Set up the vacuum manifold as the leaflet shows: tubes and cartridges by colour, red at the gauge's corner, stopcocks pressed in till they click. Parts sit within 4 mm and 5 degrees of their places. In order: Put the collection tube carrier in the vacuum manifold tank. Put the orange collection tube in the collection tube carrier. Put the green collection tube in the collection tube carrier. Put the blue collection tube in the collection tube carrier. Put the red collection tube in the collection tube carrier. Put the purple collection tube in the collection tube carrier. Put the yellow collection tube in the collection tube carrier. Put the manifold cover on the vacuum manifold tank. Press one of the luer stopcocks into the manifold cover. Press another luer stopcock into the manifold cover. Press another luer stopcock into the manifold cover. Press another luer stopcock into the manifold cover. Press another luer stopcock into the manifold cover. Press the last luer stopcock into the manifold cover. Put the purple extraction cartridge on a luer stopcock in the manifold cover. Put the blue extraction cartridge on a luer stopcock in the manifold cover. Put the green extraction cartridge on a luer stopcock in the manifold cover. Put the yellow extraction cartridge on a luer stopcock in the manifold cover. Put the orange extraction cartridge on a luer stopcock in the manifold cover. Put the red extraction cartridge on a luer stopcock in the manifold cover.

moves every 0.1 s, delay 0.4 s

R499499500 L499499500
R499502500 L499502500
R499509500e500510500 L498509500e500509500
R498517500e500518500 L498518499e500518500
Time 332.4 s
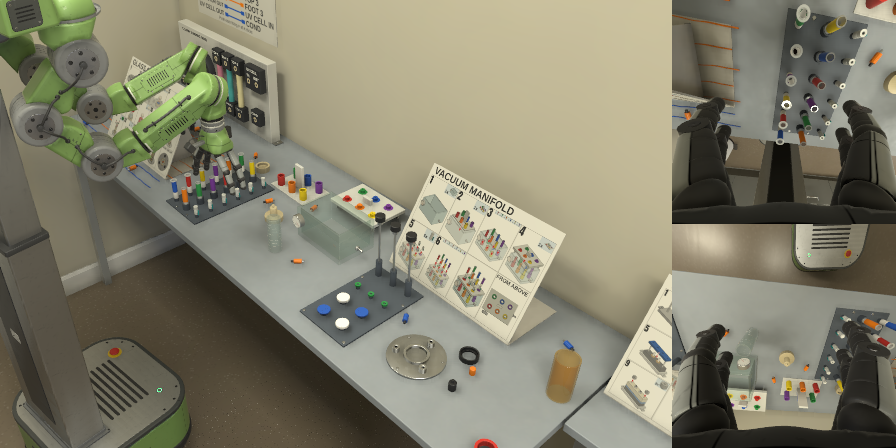C535 R424742645500600500425500566126t518426647i518574647m482574647r482426647e360706610 L398754727500600500575500434126t518574647i518426647m482426647r482574647e331712696

R498524500e500524500 L499524500e500523500
R499525500e500525500 L500524500e500522500
R499524500e501524500 L499523500e500522500
R499518499e501520500 L498519499e500522500
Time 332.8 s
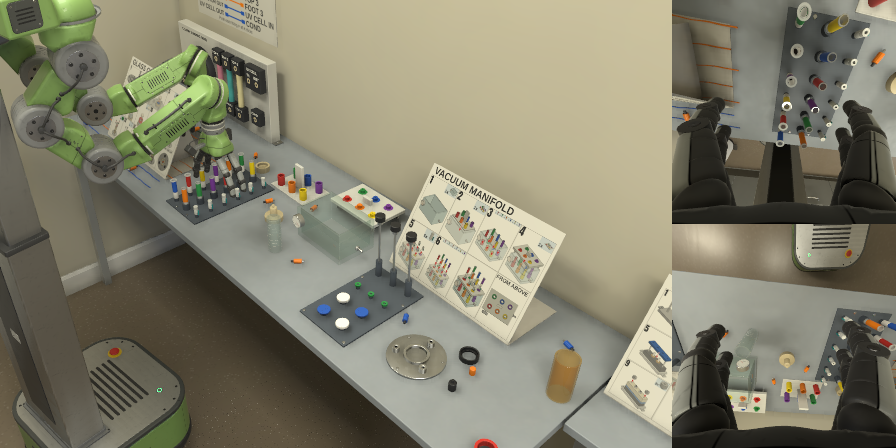C535 R424746645500600500425500566126t518426647i518574647m482574647r482426647e360710610 L398759727500600500575500434126t518574647i518426647m482426647r482574647e330716696

R499510499e501513501 L498510500e501516501
hold
hold
hold
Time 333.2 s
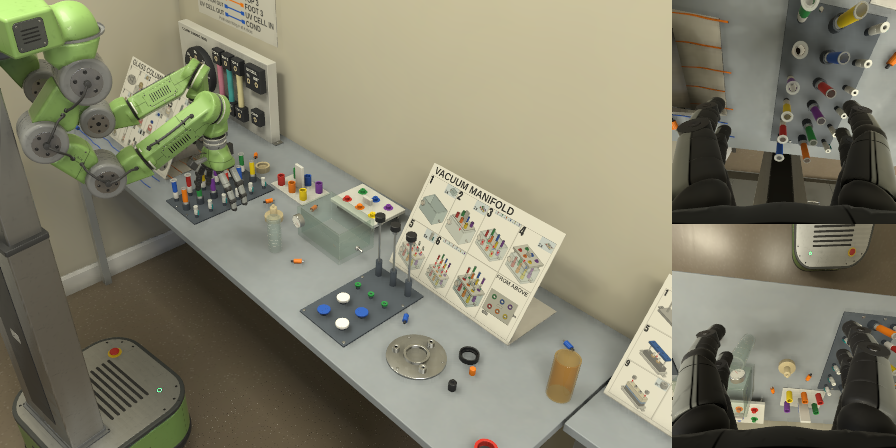C535 R424756645500600500425500566126t518426647i518574647m482574647r482426647e360720610 L398769727500600500575500434126t518574647i518426647m482426647r482574647e330725696

hold
R499499501 L498498499
R499497509t500506500i500494500m500494500r500506500 L494490499
R500495517t500512500i500489500m500489500r500511500e508494505 L488482499e499501500
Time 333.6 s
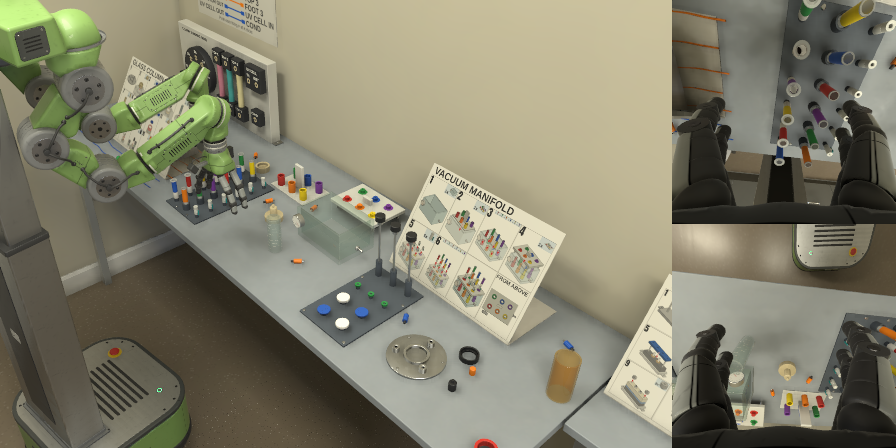C535 R424757645500600500425500566126t518426647i518574647m482574647r482426647e360721610 L398769727500600500575500434126t518574647i518426647m482426647r482574647e331727696

R500496519500497500500i500489500m500489500r500511500 L483478501500498500500
R499499518500495500500t500509499i500489499m500489499r500511499 L481478503500497500500
R499500517500494499500t500506500i500489500m500489500r500511500 L479477505500497500500
R499500517501492499500t500506500i500489500m500489500r500511500 L474476507500496500500
R499501519501487500500t500506500i500488500m500488500r500512500 L466474515500492500500
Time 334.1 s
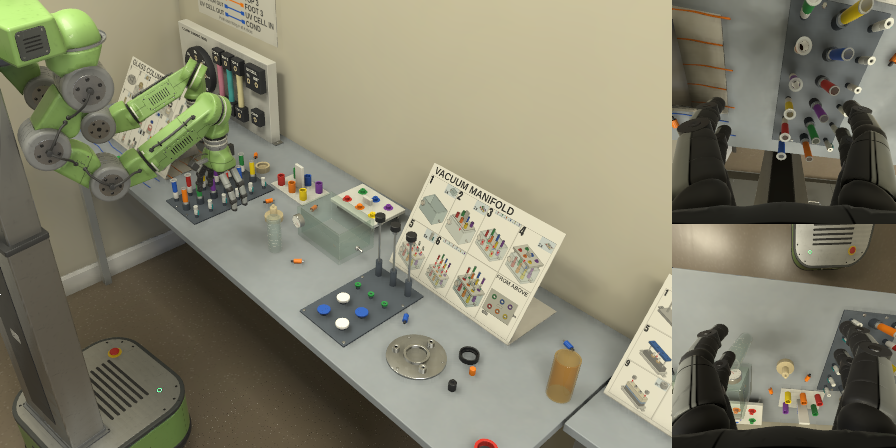C535 R424756649500600500425500566115t518435647i518566647m482566647r482434647e363719612 L395764727500600500575500434126t518574647i518426647m482426647r482574647e329728696

R499501522500483500500t500506500i500489500m500489500r500511500 L459474522500489500500
R499501524500482500500t500507500i500489500m500489500r500511500 L456478528500489500500
R499502525501481500500t500508500i500488500m500488500r500512500 L455483531500488501500
R499502526501482500500t500509500i500488500m500488500r500512500 L455488533500485501500
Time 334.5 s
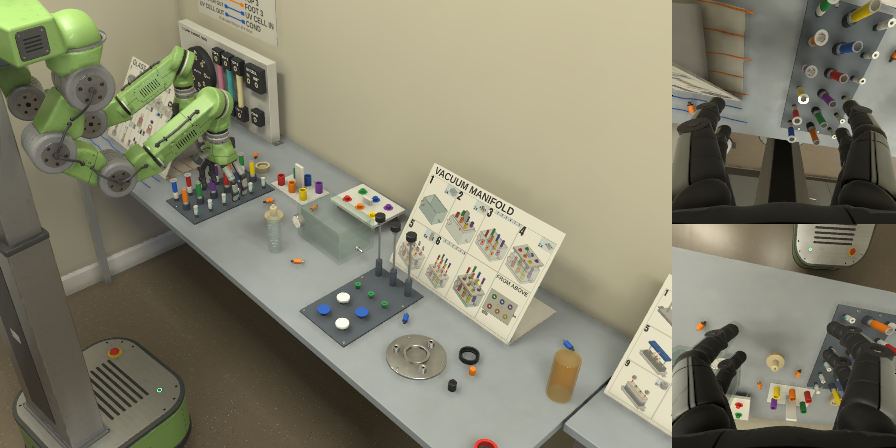C535 R424756656500600500419500559096t518442647i518554647m482554647r482446647e365720614 L387756729500600500578500438126t518574647i518426647m482426647r482574647e323722695

R499503528500482500500t500509500i500488500m500488500r500512500 L455491535500483501500
R499503529500482499500t500509500i500488500m500488500r500512500 L455494536500483500500
R499503531501481499500t500510500i500488500m500488500r500512500 L455496535500484500500
R499504532501481500500t500512500i500494500m500494500r500506500 L454497533501485501500
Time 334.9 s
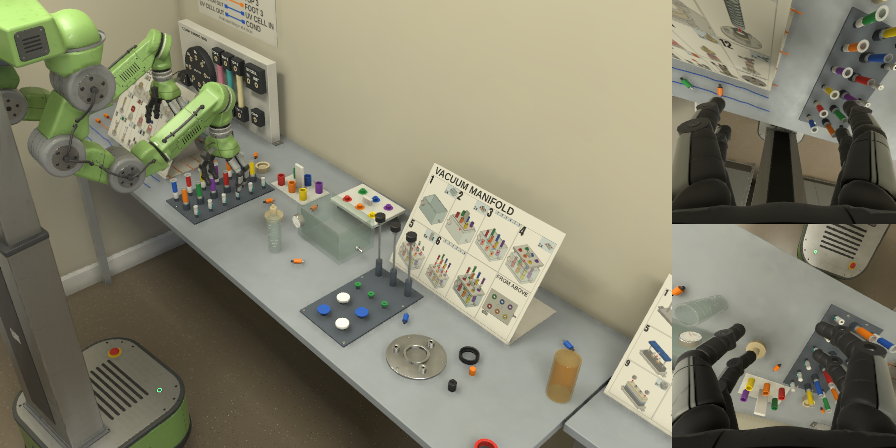C535 R424757667499600500406500533072t518452647i518540647m482540647r482460647e371719620 L367747741500600500589500454126t518574647i518426647m482426647r482574647e310712696

R500504532501482500500t500512500i500494500m500494500r500506500 L453497531501485501500
R500504532501482500500t500512500 L451497529501484501500
R500503532501482500500t500508498i500485496m500485496r500515496 L450497527500484501500
R500503531501482499500t500501500i500499500m500499500r500501500 L449497524500484501500
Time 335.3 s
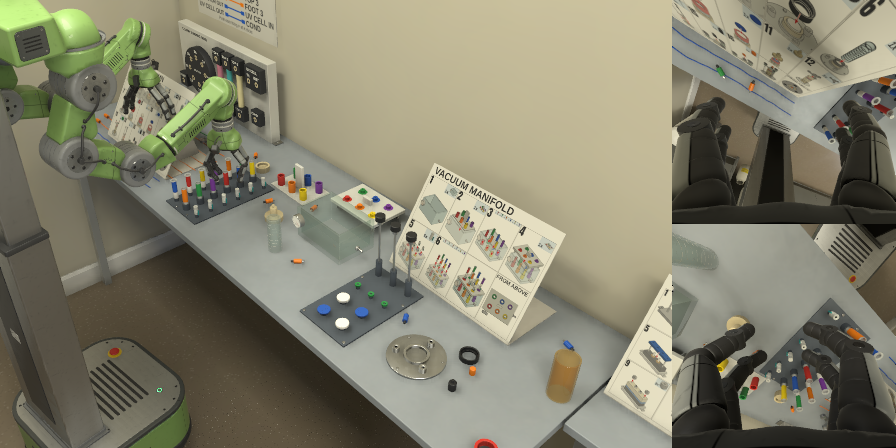C535 R424759679500600499400500510050t518462647i518528647m482528647r482472647e374719625 L350745754501600499596499474126t518574647i518426647m482426647r482574647e305710698

R500504531501482499500t500502500 L448496522501484501500
R500504531501481500500 L447496520501484501500
R500504531501481500500 L447496518500484500500
R500504531501482499500e505498513 L446495516500484500500e485486506
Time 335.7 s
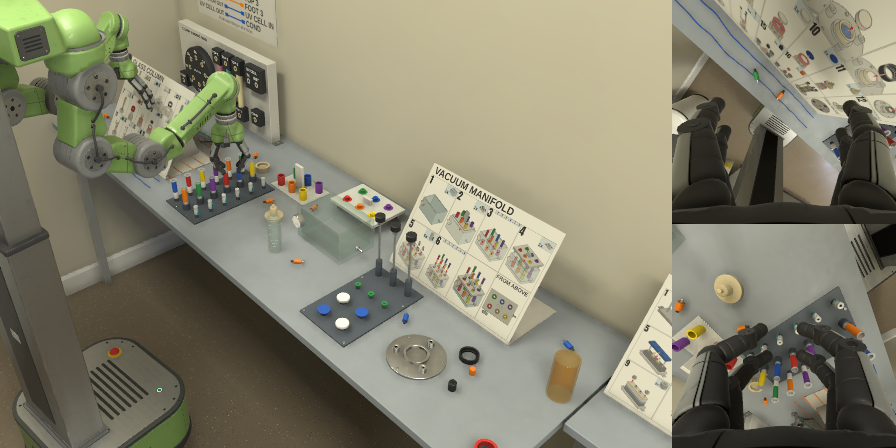C535 R424761694500600499402499479025t518477646i518517645m482517645r482483645e380718636 L327744768500600499600500499126t518574647i518426647m482426647r482574647e297709703

R500504531501482499500 L445494513501485501500
R501503531500482500500 L445495510501485501500
R501504529500482500500 L445495508500485501500
R501503527501483500500 L445494505500485501500
